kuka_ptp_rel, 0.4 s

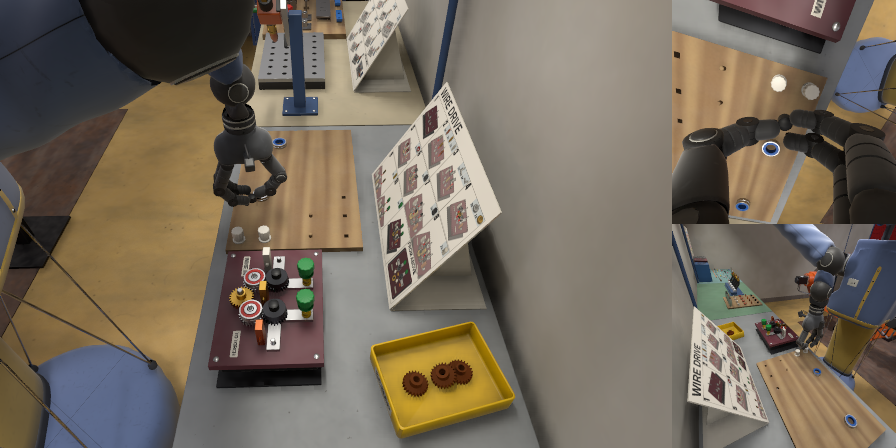R joints 116 18 -117 118 -63 14 10, 629 16 87, 0 0 -100, -100 5 0, 7, tips 0 -16 159, 15 16 161, -15 10 158. Torso joints 608. Base. Camera 590 -725 730, 21 68 -71, 96 -29 1

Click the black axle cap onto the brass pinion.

PTP_REL {A1 7.44, A2 9.69, A3 -2.88, A4 7.99, A5 -0.30, A6 3.11, A7 -27.86}
GRIP(0.0)
SET_thumb({thumb_x 0.0, thumb_y 1.1, thumb_z -0.6})
